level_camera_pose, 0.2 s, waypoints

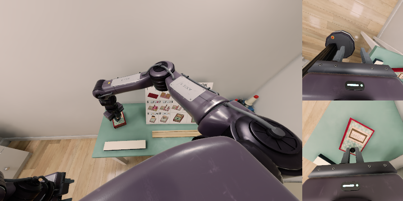R -224 620 328, 0 100 -1, 60 1 80, 16. L -340 564 -37, 0 100 0, -30 0 95, 50. Base. Head -29 52. Camera 1483, 0 79 62, 100 0 0
R444655332500600499560501580016 L415641241500600500470500595050 B500500500 E500500

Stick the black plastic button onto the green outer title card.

R444658332500600499560501580010 E501500
